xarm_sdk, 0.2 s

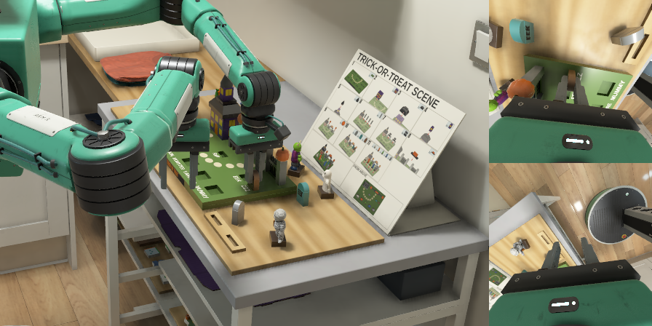R 418 -232 981, 1 0 -100, -100 7 -1, 42. L 608 2 862, 0 0 -100, -96 -27 0, 13. Base. Camera 294 -1576 1709, 16 88 -45, 99 -16 5
right.set_servo_cartesian([417.9, -232.2, 981.1, -179.7, 0.2, -94.2])
right.set_gripper_position(327)
left.set_servo_cartesian([607.8, 2.0, 861.6, -180.0, 0.2, -74.3])
left.set_gripper_position(99)
base.move(0.0, 0.0, 0.0)

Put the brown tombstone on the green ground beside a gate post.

right.set_servo_cartesian([418.1, -232.1, 981.0, -179.7, 0.3, -94.2])
left.set_servo_cartesian([607.1, 2.3, 860.2, -179.9, 0.1, -74.3])
left.set_gripper_position(3)
base.move(0.2, 0.0, 0.0)
